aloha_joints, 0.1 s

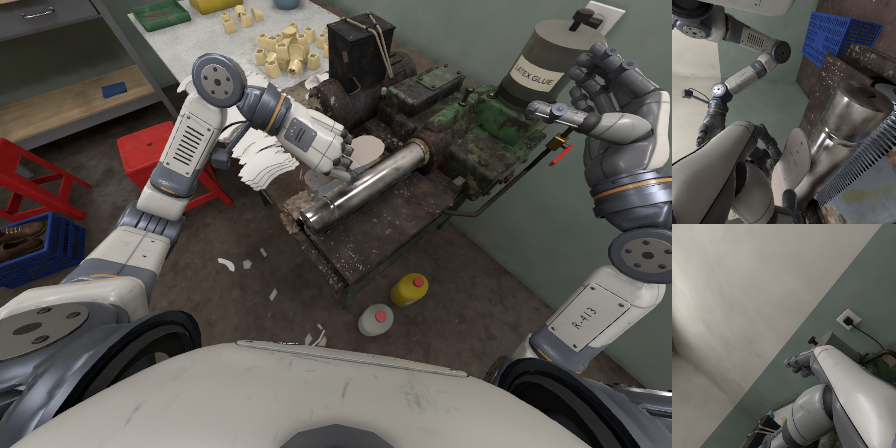R joints -1 18 34 139 -118 46 -115, 428 -246 344, 65 75 14, 72 -66 21, 96, tips 15 -12 123, 21 106 124, 4 106 125, -13 107 122, -28 104 102. L joints 44 34 -26 112 94 -86 -90, 410 33 184, 51 -46 -73, 67 74 0, 26, tips 16 -19 107, 17 -75 108, 6 -45 63, -10 -42 56, -22 -41 51. Torso joints 482. Camera 105 8 505, 48 6 -88, 12 -99 0
[0.764, 0.589, -0.459, 1.954, 1.648, -1.493, -1.574, 0.27, 0.016, -0.019, 0.107, 0.017, -0.075, 0.108, 0.006, -0.045, 0.063, -0.010, -0.042, 0.056, -0.022, -0.041, 0.051, -0.013, 0.306, 0.598, 2.417, -2.067, 0.798, -2.006, 1.00, 0.015, -0.012, 0.123, 0.021, 0.106, 0.124, 0.004, 0.106, 0.125, -0.013, 0.107, 0.122, -0.028, 0.104, 0.102, 0.482]

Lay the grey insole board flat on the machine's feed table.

[0.742, 0.531, -0.537, 2.115, 1.522, -1.419, -1.390, 0.11, 0.016, -0.028, 0.105, 0.018, -0.065, 0.105, 0.006, -0.044, 0.063, -0.010, -0.041, 0.057, -0.021, -0.041, 0.051, -0.013, 0.306, 0.598, 2.418, -2.067, 0.798, -2.006, 1.00, 0.015, -0.012, 0.123, 0.021, 0.106, 0.124, 0.004, 0.106, 0.125, -0.013, 0.107, 0.122, -0.028, 0.104, 0.102, 0.482]
